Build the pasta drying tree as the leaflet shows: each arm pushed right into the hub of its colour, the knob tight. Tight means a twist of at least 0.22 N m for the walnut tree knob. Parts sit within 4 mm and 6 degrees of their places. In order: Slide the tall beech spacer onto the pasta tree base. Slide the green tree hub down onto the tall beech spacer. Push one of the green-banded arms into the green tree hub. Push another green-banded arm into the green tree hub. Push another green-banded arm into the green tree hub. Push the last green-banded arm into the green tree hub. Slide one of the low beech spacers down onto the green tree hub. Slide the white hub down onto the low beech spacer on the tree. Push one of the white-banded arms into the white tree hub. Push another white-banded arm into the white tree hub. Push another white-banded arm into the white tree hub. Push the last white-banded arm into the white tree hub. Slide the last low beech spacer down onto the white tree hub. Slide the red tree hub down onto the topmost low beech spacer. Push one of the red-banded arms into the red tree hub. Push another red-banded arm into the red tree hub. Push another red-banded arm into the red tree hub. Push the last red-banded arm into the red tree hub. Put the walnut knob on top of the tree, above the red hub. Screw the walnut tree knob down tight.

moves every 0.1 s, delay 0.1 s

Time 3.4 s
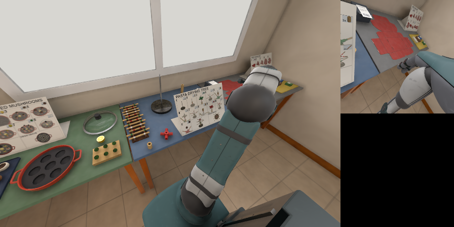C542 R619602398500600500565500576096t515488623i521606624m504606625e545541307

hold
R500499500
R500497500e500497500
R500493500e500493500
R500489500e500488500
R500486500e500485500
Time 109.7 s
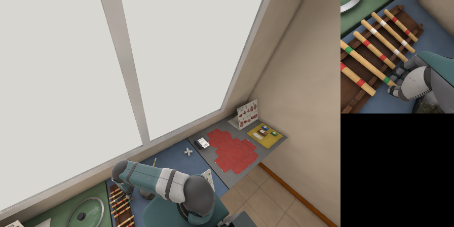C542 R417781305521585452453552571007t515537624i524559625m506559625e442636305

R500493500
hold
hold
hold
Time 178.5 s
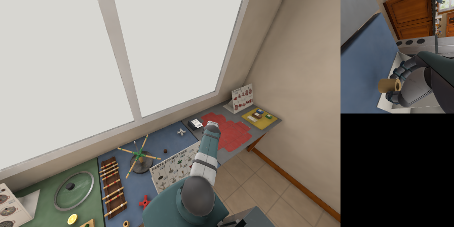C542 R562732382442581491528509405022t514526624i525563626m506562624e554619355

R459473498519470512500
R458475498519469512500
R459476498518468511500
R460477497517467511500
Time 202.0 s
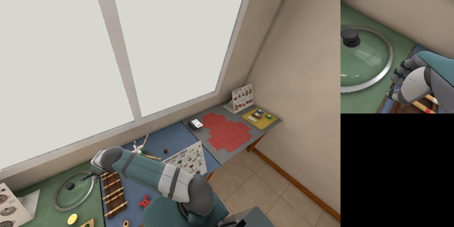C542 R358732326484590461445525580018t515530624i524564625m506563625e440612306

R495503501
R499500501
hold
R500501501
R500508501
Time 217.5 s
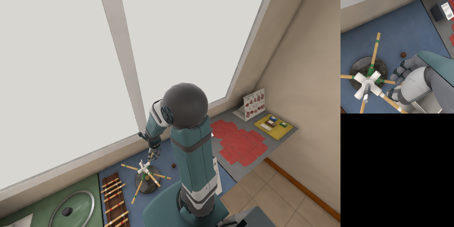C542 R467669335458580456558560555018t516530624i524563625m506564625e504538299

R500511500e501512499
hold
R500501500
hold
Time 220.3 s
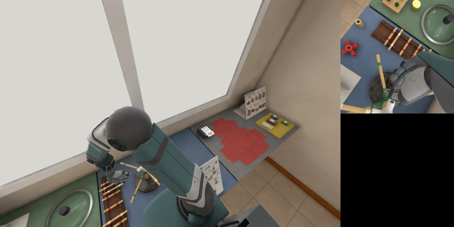C542 R436673308567570526444570455018t516530624i524564625m506564625e471550293

R491541484492460498500
R492543485491460498500
R493544485491461498500
R494546485490461498500
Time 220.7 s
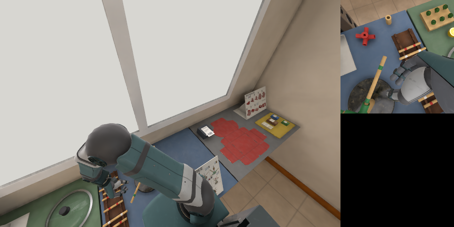C542 R431691302547573550482564425018t516530624i524563625m506564625e457562290

R496547484490461499500
R498547484489460499500
R500546484489461498500
R501544485489463498500
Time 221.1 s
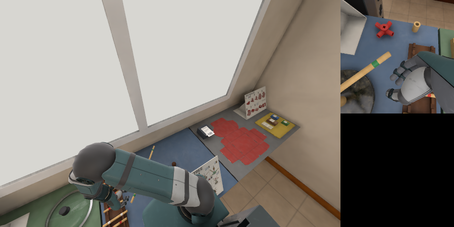C542 R429711295519580557529551419018t516530624i524563625m506564625e446576284

R502537488491469499500
R503526491493477500500
R502513496496488500500
R501504499
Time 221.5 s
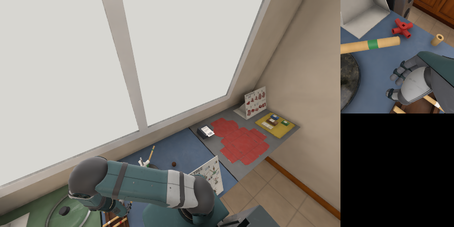C542 R429722291501585552556543429018t516530624i524564625m506564625e442584281

hold
hold
hold
R500509500
R500517500
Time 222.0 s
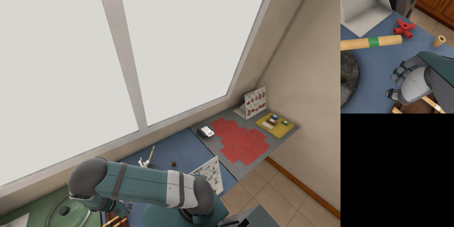C542 R429723291501586552556543429018t516530624i524563625m506564625e442584281

R498519499500499500500
R496515498
R492508495500498501500
R488503493500498501500
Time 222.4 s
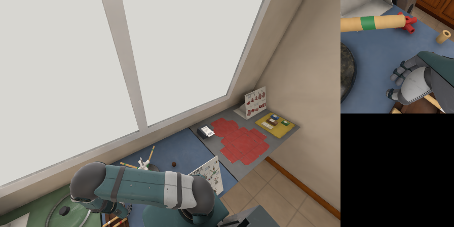C542 R427730290500586552557543429018t516530624i524564625m506564625e439591280

R487500493500497500500
R489500494
R493500496
R497499499
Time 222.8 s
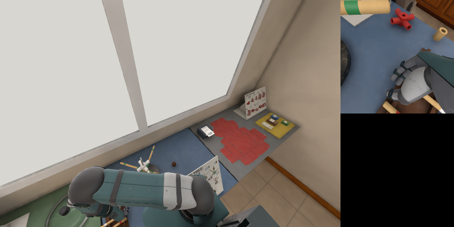C542 R422730287499586552559543431018t516530624i524564625m506564625e438593278

R500492503
R500485508
R495487519499502498500
R488495530498503497500
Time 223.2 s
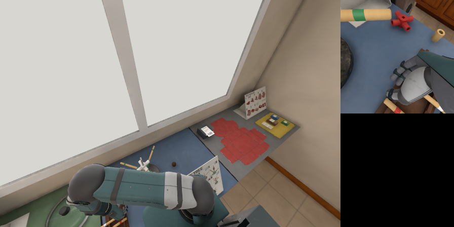C542 R422726289499586551558542430018t516530624i524564625m506564625e439590279

R482500539497504496500
R481500543497504496500
R481500544496504496500
R480500544496503496500
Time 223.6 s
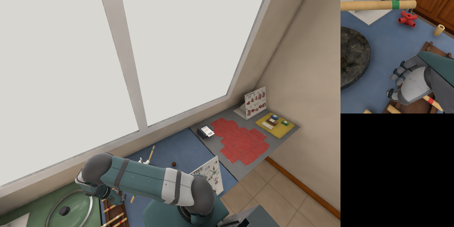C542 R416726306507588547556535425018t516530624i524564625m506564625e439595291

R480501544496503496500
R480500543496502497500
R480500542496502497500
R482501538496501497500
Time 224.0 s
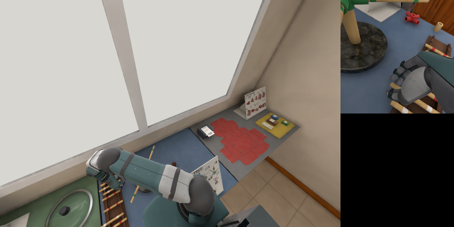C542 R407726327514591540555526421018t516530624i524563625m506564625e440610306

R487509526497501498500
R491515513
R491514502500499500500
R489509495500498500500
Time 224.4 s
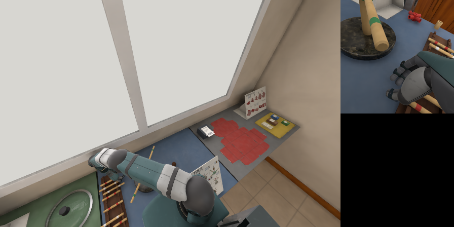C542 R403730335517592536555522420018t516530624i524563625m506564625e442625310

R487505491500497500500
R487502491500497501500
R492500494
R497500497
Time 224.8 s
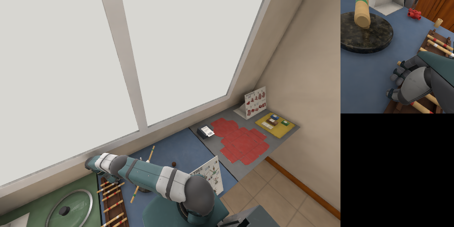C542 R398731332515592537558522422018t516530624i524564625m506564625e441631307

R500500500500500500500
R500500500
hold
R500500500
R500498500
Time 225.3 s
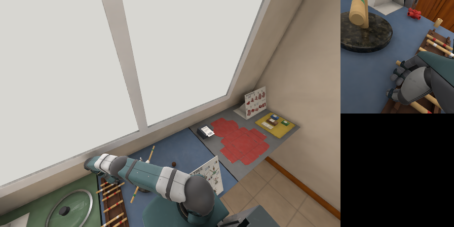C542 R398731332515592537558522422018t516530624i524563625m506564625e441631307

R500490500500500501500
R497482497501500502500
R488479487503499505500
R477481475505498509500
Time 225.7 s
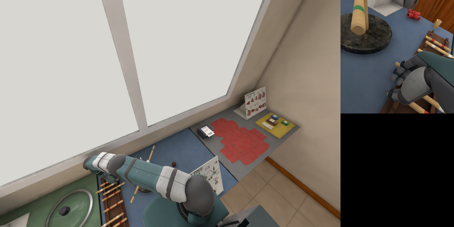C542 R397728331514592538558524422018t516530624i524563625m506564625e441625306

R467487463507497514500
R463494457507497517500
R463501456506497517500
R466506460505498516500
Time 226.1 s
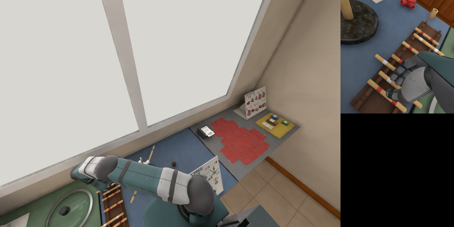C542 R382722316493588547554543428018t516530624i524563625m506564625e437611293

R474509471503499513500
R482509483502500509500
R491506493501500505500
hold
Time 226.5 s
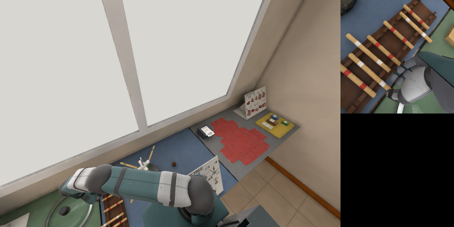C542 R372725305480584551547554430018t516530624i524563625m506564625e436612288

hold
hold
R500500500
R500501500
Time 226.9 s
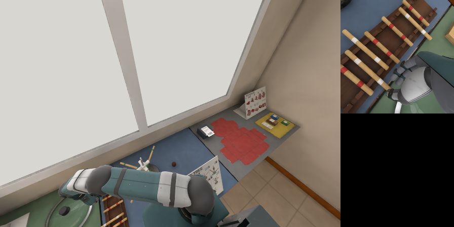C542 R371726305478583551546555430018t516530624i524564625m506564625e436612288

R500510502500501500500
R499518505500502500500
R498520507500502500500
R497515507500502500500
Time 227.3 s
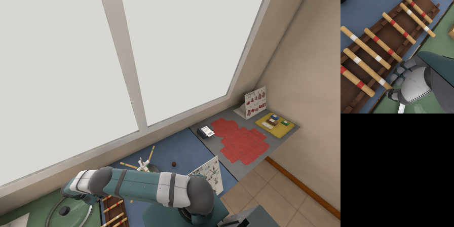C542 R371731306480583551545554429018t516530624i524564625m506564625e436619288

R498508504
R500503501
hold
hold
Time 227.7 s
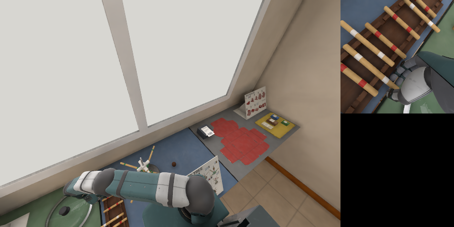C542 R371734307480583552544555429018t516530624i524563625m506564625e436622289

hold
Rt500505500i500495500m500495500
hold
Ri500495500m500495500
Rt500504500i500495500m500495500
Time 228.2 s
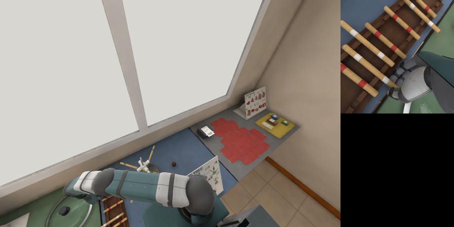C542 R371734307480583552545555429010t516534624i524559626m506559626e436622289

Rt500499500i499500500m500495500
Rt500502499i499498499m500499499
R500499501t500506498i499497499m500498498
R500493501t500511497i499495499m500497498
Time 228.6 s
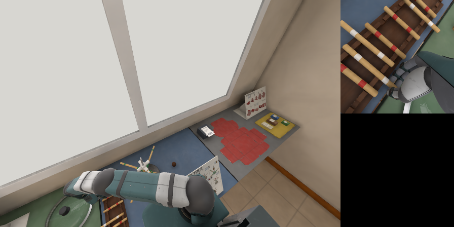C542 R371734307480583552545555429009t516534624i524558625m506557625e436622289

R500488500t501511497i499495498m500496498
R500486500i499494498m499495498
R501489500
R500493500
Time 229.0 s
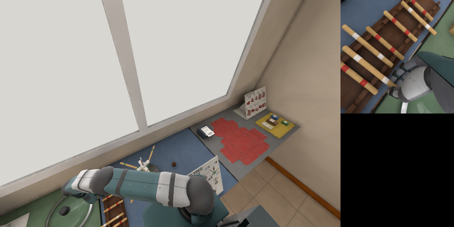C542 R371729307480583552544555429007t516535624i524558625m506557625e436618289

hold
hold
hold
R505488506500504501500
R510476513501508501500
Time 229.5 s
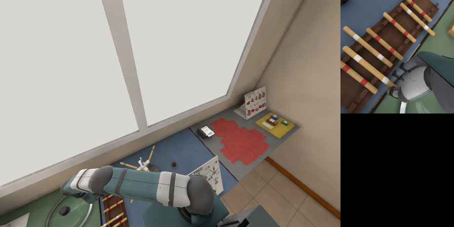C542 R371728307480583552545555429007t516535624i524558626m506557625e436617289

R516463522501513501500
R522457527501517501500
R525453531501520501500
R527453534501521501500
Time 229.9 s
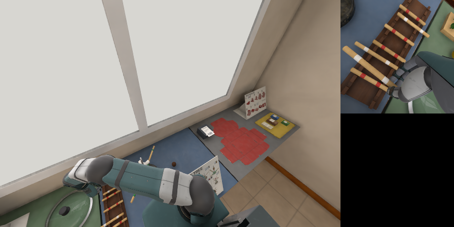C542 R378713317489582556528557423007t516535624i524558626m506557625e440594295

R529454536501523501500
R530457538502525502500t500510497m500496498
R531460539502526502500
R532463541501527501500
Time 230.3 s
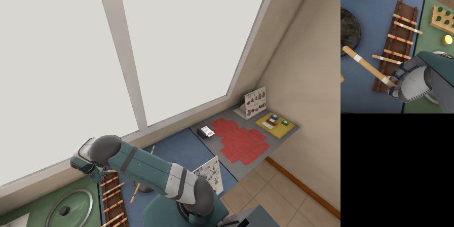C542 R391694332506581559500559419007t515535624i524558625m506557625e450576303

R533466543501528501500
R534470545501530501500
R535476546501531502500
R535483546501531502500
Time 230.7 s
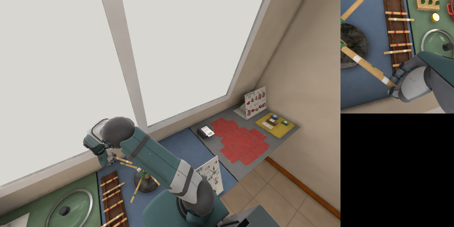C542 R406681349528580553466560428007t515535624i524557625m506557625e461567312

R530491539501526502500
R524497529501520501500
R518504513501512501500
R514507500
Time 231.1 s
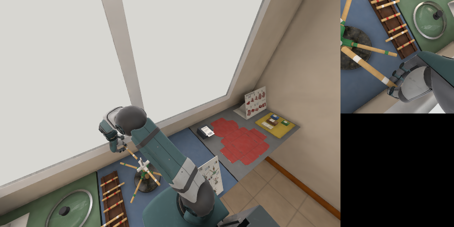C542 R418678363542580543443560444007t515535624i524557625m506557625e467564318

R508505495500501500500
hold
R500500500
hold
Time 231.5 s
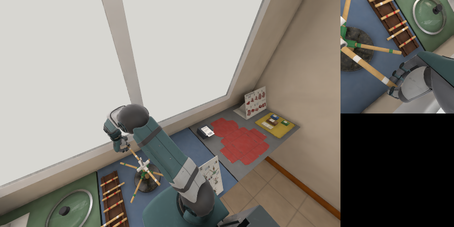C542 R421679362543580542441560446007t515535624i524557625m506557625e467564317

R500500500
R499501498
R498502497500499500500
R499501497
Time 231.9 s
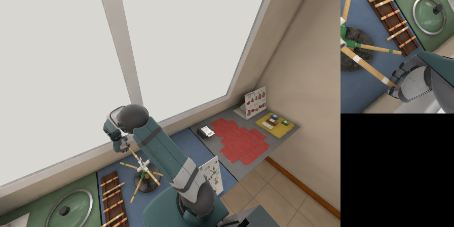C542 R421680362543580542441560446007t515535624i524557625m506557625e467564317

R501500498
R503500497
R504501497
hold
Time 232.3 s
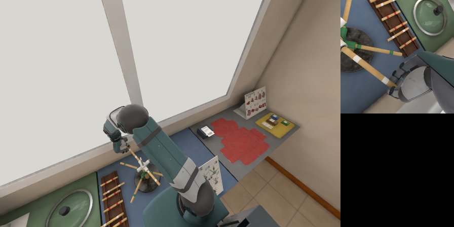C542 R421680361543580542442560445007t515535624i524557625m506557625e467563317

R501500499
hold
hold
R505500497500501501500
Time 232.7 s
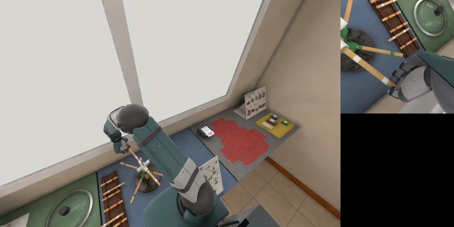C542 R422680360543580542442560445007t515535624i524557625m506557625e468563317

R510501494501502501500
R512501492
R511501491500501501500t500508498i499496499m500497499
R507501494500501500500t500503500i500499500m500499500
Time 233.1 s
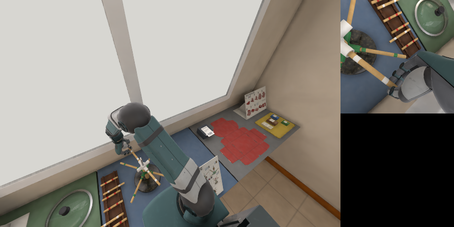C542 R426681357543580542440560447007t515535624i524558626m506557625e470560315

Rt500499500i500501500m500501500
R501500499t500497500i500503500m500503500
Rt500496500i500505500m500505500
Rm500504500
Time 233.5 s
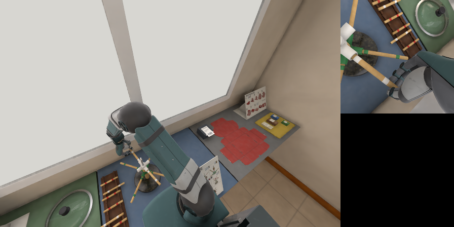C542 R427681357543580542439560447014t514532625i524561626m506561625e470560315

Rm500503500
Rt501499500
hold
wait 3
R492498509
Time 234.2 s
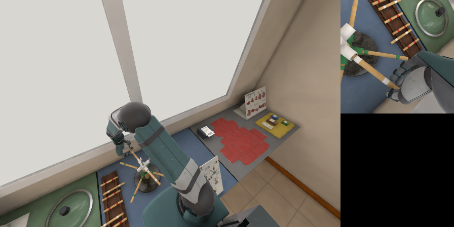C542 R427681357543580542439560447018t515530625i524563626m506563626e470560315

R483497516500501500500
R480497514500504500500
R482496503500508501500
R483495487501518502500
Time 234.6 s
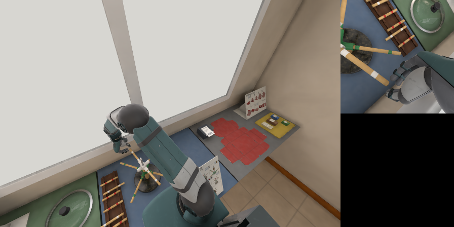C542 R421680361545580540438560450018t515530625i524563626m506563626e468563317

R482496474501528504500
R482503467501535505500
R485511463500537505500
R488521461499538505500
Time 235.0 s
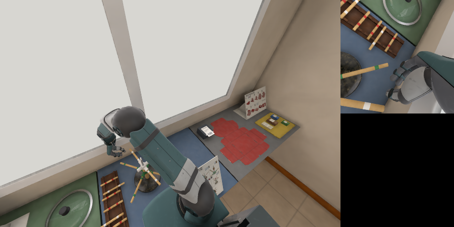C542 R413681348553583517418555485018t515530625i524563626m506563626e465563312

R490529459498539506500
R491538459497538506500
R492545461497538506500
R494551467496538505500
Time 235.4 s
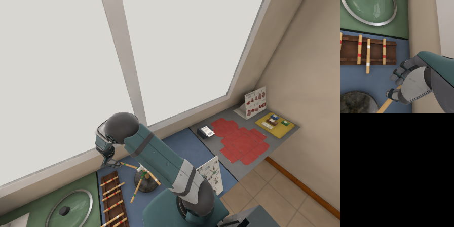C542 R409696330547587485418549529018t515530625i524563626m506563626e459567308

R496555474496537504500
R498556483495537504500
R500553492496536504500
R502541500497529503500
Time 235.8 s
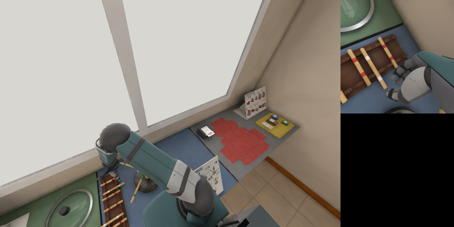C542 R407718322528587460441549564018t515530625i524563626m506563626e450581309

R503528504498521502500
R502514504499511501500
hold
hold
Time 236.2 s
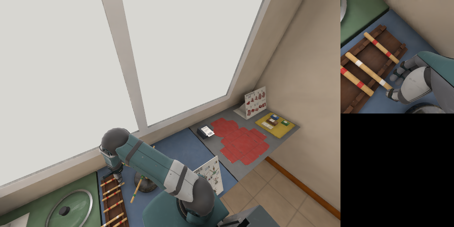C542 R407726322518586453453550573018t515530625i524563626m506563626e448586311

hold
hold
R501510500
R502519499
R503520497
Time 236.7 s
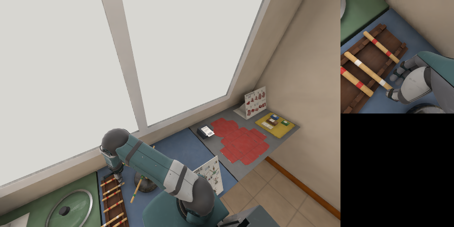C542 R407729322518586453453550573018t515530625i524563626m506563626e447590312

R503515495
R502508496
hold
hold
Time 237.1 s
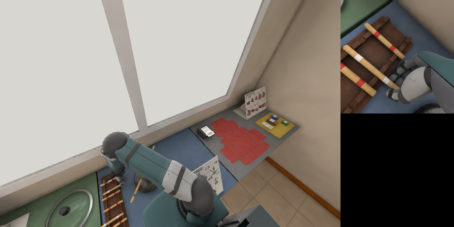C542 R408733321518586453453550573018t515530625i524563626m506563626e446593312

R500500500500499500500t500506500i500493500m500495500
hold
Rt500506500i500493500m500494500
Rt500501499i500497499m500494499
Rm500494500
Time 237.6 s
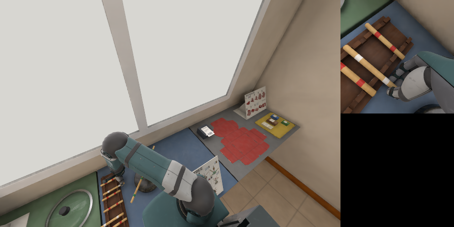C542 R408733321519586453452550573009t515534625i524558627m506558626e446593312

Rt500506498i499495498m500499499
R500499500t501511498i499494499m500499499
R500494500t501515496i499493498m500498497
R500488500m500495498
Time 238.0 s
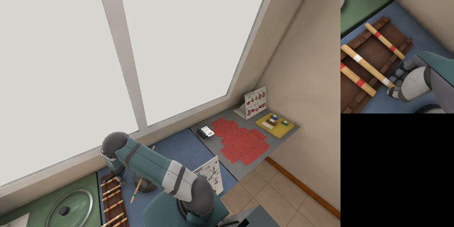C542 R408733321519586453452550573008t515534625i524557626m507557626e446592312

R500486500i498492497m499495497
R501489500
R500493500m499494497
hold
